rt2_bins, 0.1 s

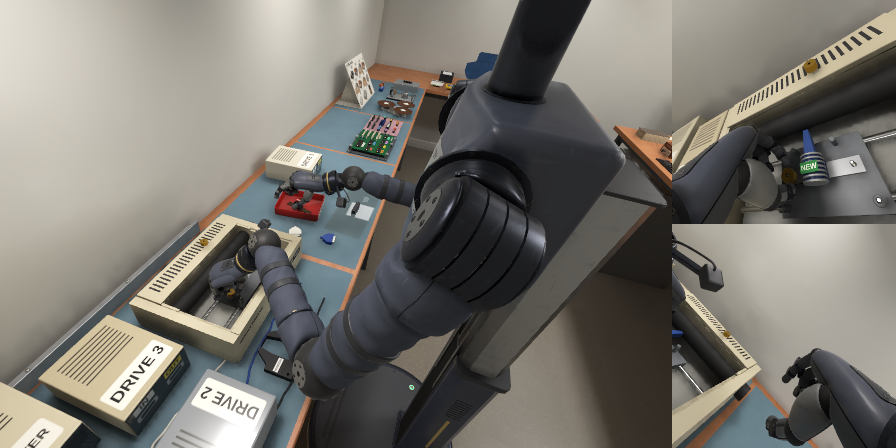R 503 -229 180, 56 10 -82, 77 31 56, 32, tips 15 14 124, 15 79 125, 6 43 74, -10 41 66, -21 39 59. L 523 61 61, 0 0 -100, -94 -35 0, 12, tips 10 -27 125, 19 -64 125, 6 -45 70, -10 -40 63, -21 -40 57. Base. Camera 130 491 764, 21 -74 -63, -93 -35 10

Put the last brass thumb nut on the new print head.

0 128 128 128 128 128 128 170 128 128 128 128 128 128 128 128 128 128 128 128 128 128 128 128 128 128 128 128 128 242 128 123 127 129 133 127 128 128 128 128 128 128 128 128 128 128 128 128
